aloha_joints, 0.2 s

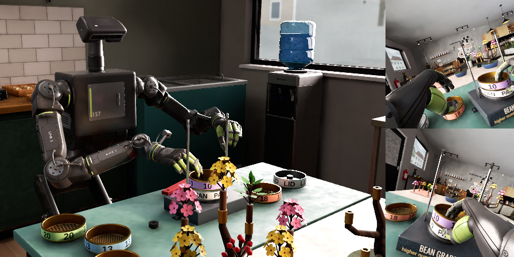R joints 39 13 -58 101 -17 -57 79, 569 64 103, 56 41 -72, 81 -8 58, 23, tips 15 28 124, 23 67 125, 6 65 125, -10 42 58, -22 41 52. L joints 7 53 -6 121 38 -33 37, 527 258 163, 58 -39 -71, -77 0 -64, 27, tips 15 -26 125, 24 -67 125, 6 -68 126, -10 -40 66, -21 -39 60. Torso joints 312. Base. Camera 1674 -883 587, -75 63 -22, 64 77 1
[0.129, 0.922, -0.108, 2.111, 0.661, -0.570, 0.654, 0.28, 0.015, -0.026, 0.125, 0.024, -0.067, 0.125, 0.006, -0.068, 0.126, -0.010, -0.040, 0.066, -0.021, -0.039, 0.060, 0.684, 0.220, -1.008, 1.766, -0.305, -1.002, 1.376, 0.24, 0.015, 0.028, 0.124, 0.023, 0.067, 0.125, 0.006, 0.065, 0.125, -0.010, 0.042, 0.058, -0.022, 0.041, 0.052, 0.312, 0.000, 0.000, 0.000]

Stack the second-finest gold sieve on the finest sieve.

[0.130, 0.923, -0.107, 2.112, 0.662, -0.571, 0.655, 0.28, 0.015, -0.026, 0.125, 0.024, -0.067, 0.125, 0.006, -0.068, 0.126, -0.010, -0.040, 0.066, -0.021, -0.039, 0.060, 0.723, 0.227, -1.013, 1.798, -0.264, -1.048, 1.365, 0.27, 0.015, 0.026, 0.124, 0.023, 0.067, 0.125, 0.006, 0.067, 0.125, -0.010, 0.041, 0.064, -0.021, 0.039, 0.058, 0.311, 0.000, 0.000, 0.000]
